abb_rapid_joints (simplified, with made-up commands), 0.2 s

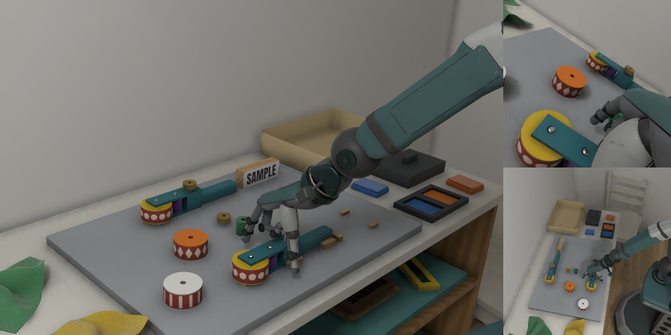R joints -28 1 135 6 19, 437 228 872, -5 19 -98, 97 23 0, 72, tips 15 -12 123, 16 105 123, 6 44 74. Torso joints 480. Camera -310 691 1400, 80 -45 -40, -47 -88 4
MoveAbsJ [-27.9,0.9,134.9,5.9,18.6], v10, fine, tool0;
g_MoveTo 71.9;
Set_thumb [15.5,-12.4,122.9];
Set_index [15.6,105.5,123.4];
Set_middle [6.3,43.6,74.1];
Set_torso [479.8];

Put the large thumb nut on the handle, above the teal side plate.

MoveAbsJ [-27.9,0.4,134.7,6.7,18.6], v20, fine, tool0;
g_MoveTo 66.4;
Set_thumb [15.4,-4.5,123.4];
Set_index [15.6,96.5,124.4];
Set_middle [6.4,43.6,74.2];
